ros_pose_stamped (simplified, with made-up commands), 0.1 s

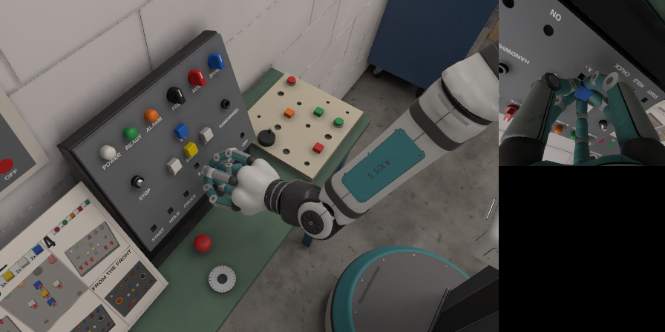R 630 334 160, 92 -2 -38, 14 95 29, 17, tips 0 -16 146, 18 -6 146, 11 14 145, -9 13 145, -16 -5 145. Base. Camera 341 665 831, 30 -47 -83, -82 -58 4
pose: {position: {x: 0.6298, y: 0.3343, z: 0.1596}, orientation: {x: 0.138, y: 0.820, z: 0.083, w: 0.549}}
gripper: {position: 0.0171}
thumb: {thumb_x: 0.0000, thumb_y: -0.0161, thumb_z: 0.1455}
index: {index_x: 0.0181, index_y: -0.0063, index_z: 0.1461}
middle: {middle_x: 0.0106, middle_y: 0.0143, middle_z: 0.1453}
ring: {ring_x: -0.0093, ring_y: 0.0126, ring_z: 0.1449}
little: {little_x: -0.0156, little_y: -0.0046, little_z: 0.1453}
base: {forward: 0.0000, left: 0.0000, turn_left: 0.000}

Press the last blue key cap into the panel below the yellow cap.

pose: {position: {x: 0.6365, y: 0.3321, z: 0.1569}, orientation: {x: 0.137, y: 0.818, z: 0.083, w: 0.552}}
gripper: {position: 0.0021}
thumb: {thumb_x: 0.0000, thumb_y: -0.0033, thumb_z: 0.1378}
index: {index_x: -0.0039, index_y: 0.0008, index_z: 0.1321}
middle: {middle_x: -0.0002, middle_y: -0.0024, middle_z: 0.1327}
ring: {ring_x: 0.0034, ring_y: 0.0031, ring_z: 0.1362}
little: {little_x: 0.0019, little_y: -0.0047, little_z: 0.1352}
